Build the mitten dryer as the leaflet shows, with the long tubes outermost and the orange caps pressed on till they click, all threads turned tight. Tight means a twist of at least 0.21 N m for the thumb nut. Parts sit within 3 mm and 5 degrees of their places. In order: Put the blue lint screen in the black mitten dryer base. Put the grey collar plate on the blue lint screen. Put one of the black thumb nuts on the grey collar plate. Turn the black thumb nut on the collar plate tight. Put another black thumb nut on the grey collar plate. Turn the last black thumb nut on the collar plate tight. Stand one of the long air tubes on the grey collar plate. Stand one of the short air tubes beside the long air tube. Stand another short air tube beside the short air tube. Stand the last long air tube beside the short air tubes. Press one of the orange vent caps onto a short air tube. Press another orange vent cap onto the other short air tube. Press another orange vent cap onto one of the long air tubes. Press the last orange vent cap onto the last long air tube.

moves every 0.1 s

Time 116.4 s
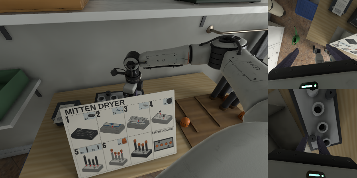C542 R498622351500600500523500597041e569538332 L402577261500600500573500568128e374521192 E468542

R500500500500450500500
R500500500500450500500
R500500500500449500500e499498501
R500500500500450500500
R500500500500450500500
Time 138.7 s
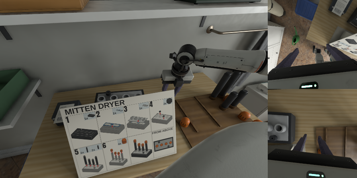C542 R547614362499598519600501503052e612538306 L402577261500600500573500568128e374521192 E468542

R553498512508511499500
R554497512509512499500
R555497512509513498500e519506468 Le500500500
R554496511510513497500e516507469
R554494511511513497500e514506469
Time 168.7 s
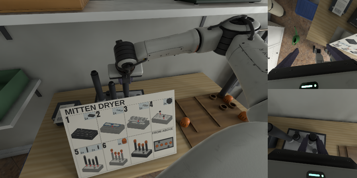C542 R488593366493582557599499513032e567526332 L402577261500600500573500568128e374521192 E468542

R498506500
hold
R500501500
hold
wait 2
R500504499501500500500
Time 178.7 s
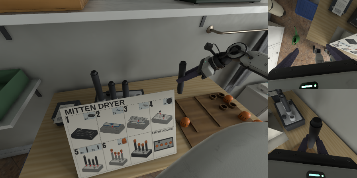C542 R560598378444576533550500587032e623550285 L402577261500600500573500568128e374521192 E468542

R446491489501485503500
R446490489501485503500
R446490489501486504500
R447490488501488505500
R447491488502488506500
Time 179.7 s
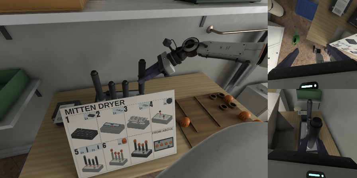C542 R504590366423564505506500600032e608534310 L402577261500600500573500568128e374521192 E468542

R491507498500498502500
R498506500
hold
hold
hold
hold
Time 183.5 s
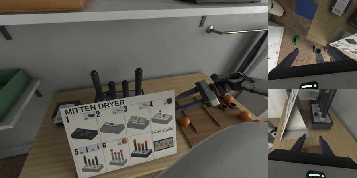C542 R554616344422562506507499600060e628548272 L402577261500600500573500568128e374521192 E468542

R542517474499503499500e505506465
R541515476499505499500e503505466
R541513479499508498500e501504465
R532513484499508498500e500501473
R516515491500506499500
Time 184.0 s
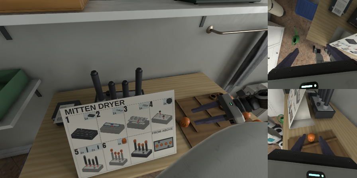C542 R576624332424564514518500598060e629551254 L402577261500600500573500568128e374521192 E468542

R503514497500504499500
R497508500
R497504500
R498501500
hold
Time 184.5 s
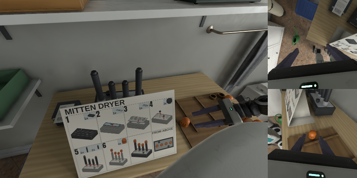C542 R576628331425565517522500598060e629552252 L402577261500600500573500568128e374521192 E468542

hold
hold
R495504501
R489508502
R485511502
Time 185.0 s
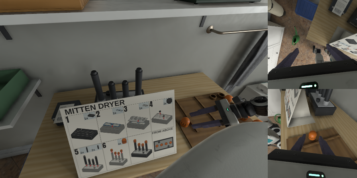C542 R572630332425565517522500598060e629552254 L402577261500600500573500568128e374521192 E468542

R485512502
R486511502
R487511502
R489510502
R491508502
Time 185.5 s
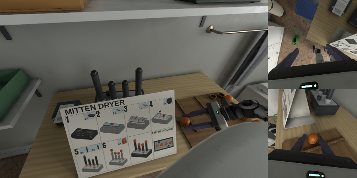C542 R565636333425565517522500598060e628554258 L402577261500600500573500568128e374521192 E468542

R495504501
R498502500
hold
R500500500500500500460
R500500500500500500460
R500500500500500500460
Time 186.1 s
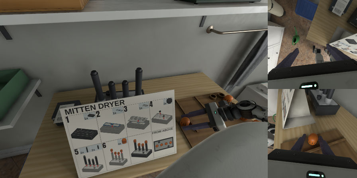C542 R564637333426565517522500598060e628555259 L402577261500600500573500568128e374521192 E468542

hold
R500500500500500500460
hold
R500498500
R500490501
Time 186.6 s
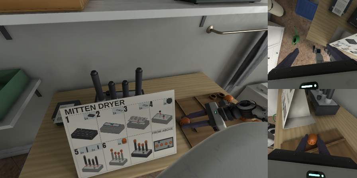C542 R564637333426565517522500598041e628555259 L402577261500600500573500568128e374521192 E468542

R499481502
R492476507500501500500e501494500
R484474514500502500500
R476472524500504499500
R469472530499505499500
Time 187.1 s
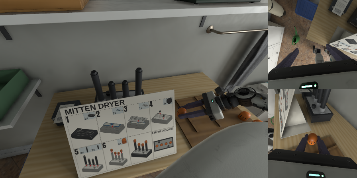C542 R556623341427566520526500597041e629549261 L402577261500600500573500568128e374521192 E468542

R465472533499505499500
R465471533500505499500e495489534
R466471533500505499500e494490532
R466471533500505499500e491493534
R465472533500506499500
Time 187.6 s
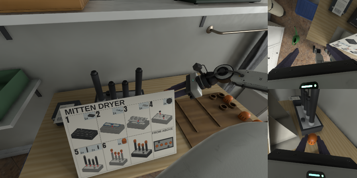C542 R537607359431568525534500594041e626543280 L402577261500600500573500568128e374521192 E468542

R465472534500506499500
R465474534500506499500
R465475535500506500500
R464477535500507500500
R463478535501508500500
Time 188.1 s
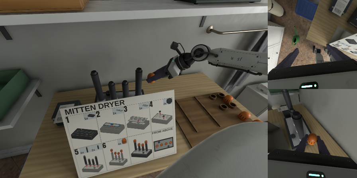C542 R518594378435569532545501589041e616539301 L402577261500600500573500568128e374521192 E468542

R462480535501508500500
R461482534501508501500
R457484526501509501500e466487530
R453485515501510501500e466487527
R453487497502509501500e473488519
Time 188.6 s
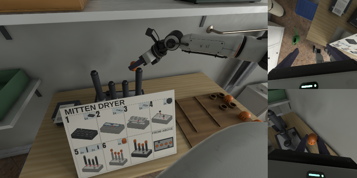C542 R494585391441568543559500581041e598533319 L402577261500600500573500568128e374521192 E468542

R456492478502507501500e478493514
R461494466502505502500e485495509
R465497459501504502500
R468498457500504502500
R470500459500504502500
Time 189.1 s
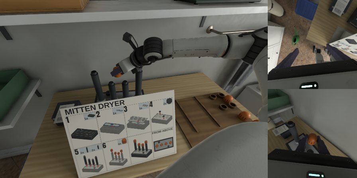C542 R474582371443565550566500575041e588531325 L402577261500600500573500568128e374521192 E468542

R477502468
R484504478500501501500e485498506
R492505489
R497505496
R500504499
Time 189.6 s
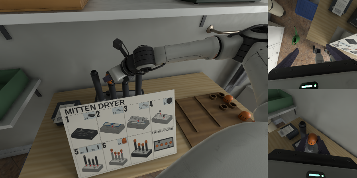C542 R468584363443564551567500574041e581531328 L402576261500600500573500568128e374520192 E468542

hold
hold
R500504501500501499500
R500508501
R500510501
R500510500
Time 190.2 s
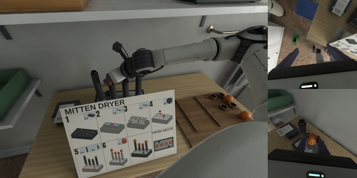C542 R468587363444565552568500574041e580532329 L402577261500600500573500568128e374520192 E468542

R500512499
R500513500
R501517499
R501521499
R501522499
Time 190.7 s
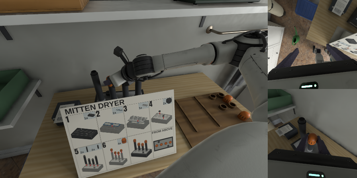C542 R468589364443562553568499574041e580534329 L402577261500600500573500568128e374521193 E468542

hold
hold
R501513499
R501505499
R501496499e499491500
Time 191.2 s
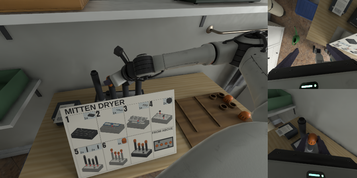C542 R468589364443563553568500574041e581534329 L402577261500600500573500568128e374521192 E468542

R500488499e498489500
R500486499e501490499
R500491499e502494499
R500496499
hold
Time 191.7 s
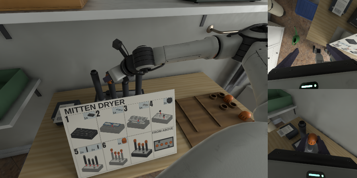C542 R468584363444565552568500574041e580530328 L402576261500600500573500568128e374520192 E468542

hold
R500500500
hold
hold
R500505500
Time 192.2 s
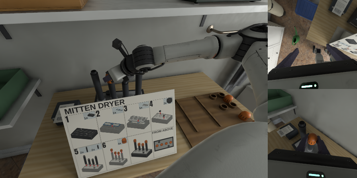C542 R468584363444565552568500574041e580530328 L402576261500600500573500568128e374520192 E468542

R500510499
R500512500
R500511500500500500520
R500507500
hold
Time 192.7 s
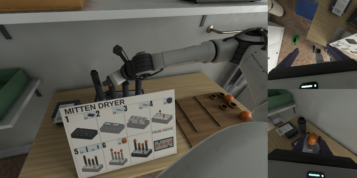C542 R468589363444565552568500574061e580533329 L402576261500600500573500568128e374520192 E468542

hold
R501499499
R506493494
R512486490
R517481486
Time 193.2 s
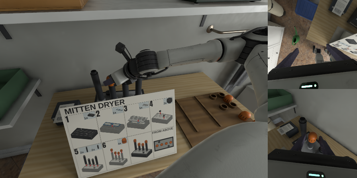C542 R471586361444564552568500574061e583532327 L402576261500600500573500568128e374520192 E468542

R521479482499499499500
R527476478498499498500
R533474475497500497500e529491482
R541480479497500496500e535495476
R547488487497500497500
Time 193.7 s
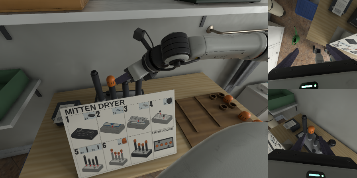C542 R490574349446569549567499574061e599529318 L402577261500600500573500568128e374520192 E468542

R551499497497501498500 L500500500
R553507505498501498500
R553512509499501498500
R552514511499502499500
R551516513
